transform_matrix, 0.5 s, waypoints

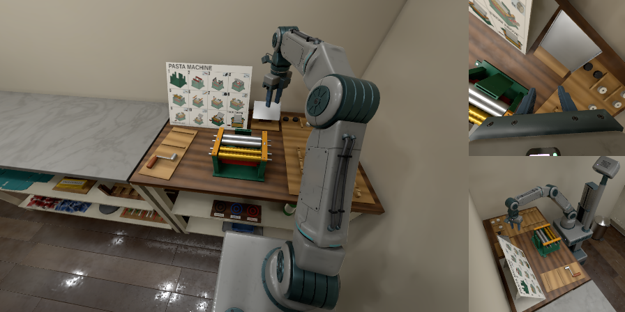R 644 84 178, -1 1 -100, 70 -72 -1, 44. Base. Camera 1 161 538, 65 9 -75, 14 -99 0
matrix: 0.716 0.699 -0.006 0.644 0.699 -0.716 0.006 0.084 0.000 -0.008 -1.000 0.178; gripper: 0.044
base: 0.000 0.000 0.000

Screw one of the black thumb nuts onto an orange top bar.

matrix: 0.472 0.881 -0.003 0.727 0.881 -0.472 0.000 0.009 -0.001 -0.002 -1.000 0.131
